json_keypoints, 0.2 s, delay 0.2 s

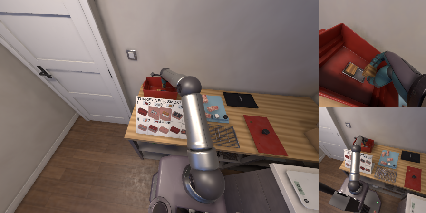R 776 225 120, -1 0 -100, 100 2 -1, 33, tips 14 23 124, 24 71 125, 6 71 125, -10 43 56, -22 42 51. Base. Camera 18 165 790, 60 8 -80, 13 -99 0
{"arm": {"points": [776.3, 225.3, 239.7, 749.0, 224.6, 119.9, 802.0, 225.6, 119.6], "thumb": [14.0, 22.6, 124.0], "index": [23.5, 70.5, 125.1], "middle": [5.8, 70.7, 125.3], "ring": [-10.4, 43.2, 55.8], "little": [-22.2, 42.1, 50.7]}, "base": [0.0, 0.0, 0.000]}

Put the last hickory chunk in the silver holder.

{"arm": {"points": [775.7, 225.1, 171.5, 755.9, 224.5, 51.6, 794.4, 225.3, 51.4], "thumb": [14.9, 38.7, 120.1], "index": [22.8, 61.5, 123.3], "middle": [5.5, 62.3, 122.9], "ring": [-10.5, 43.5, 55.7], "little": [-21.7, 41.7, 51.0]}, "base": [-0.1, -0.1, 0.000]}
